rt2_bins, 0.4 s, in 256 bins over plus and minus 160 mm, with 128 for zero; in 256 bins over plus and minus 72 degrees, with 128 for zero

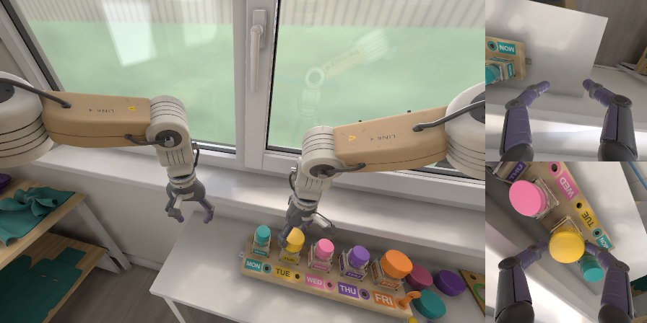R 422 -127 139, 0 0 -100, -61 79 0, 61, tips 0 -39 146, 0 38 147. L 435 157 183, 0 0 -100, 0 100 0, 54, tips 0 35 146, 0 -35 147. Base. Camera 108 5 646, 79 4 -61, 5 -100 0

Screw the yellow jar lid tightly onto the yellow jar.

0 128 128 128 128 128 129 174 128 132 128 128 124 128 128 128 128 128 128 128 147 128 128 128 128 128 128 128 128 128
